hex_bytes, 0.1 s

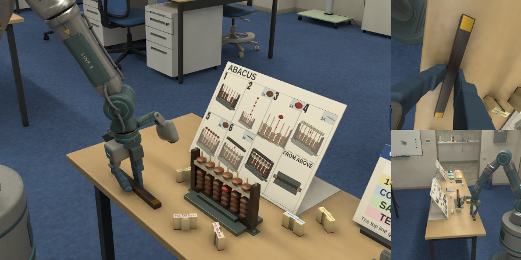R -151 697 1067, 11 99 9, 78 -14 61, 22. Base. Camera 709, 1 45 89, 100 -1 0

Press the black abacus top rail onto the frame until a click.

7CE830777800800800E4D800800800
